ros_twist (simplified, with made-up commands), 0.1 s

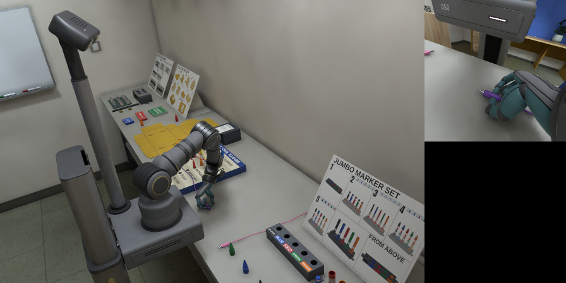R 286 168 1, 0 -55 -84, -100 0 0, 2, tips 14 28 90, 17 48 92, 6 37 55. Base. Camera -108 -1091 981, 31 84 -45, 90 -41 -14

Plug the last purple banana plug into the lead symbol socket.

twist: {linear: {x: -0.027, y: 0.033, z: 0.115}, angular: {x: 0.00, y: -0.09, z: 0.18}}
gripper: {position: 0.000}
thumb: {thumb_x: 0.000, thumb_y: 0.011, thumb_z: -0.010}
index: {index_x: 0.005, index_y: -0.021, index_z: 0.000}
middle: {middle_x: 0.000, middle_y: 0.000, middle_z: 0.000}
cmd_vel: {linear: {x: 0.000, y: 0.000}, angular: {z: 0.00}}
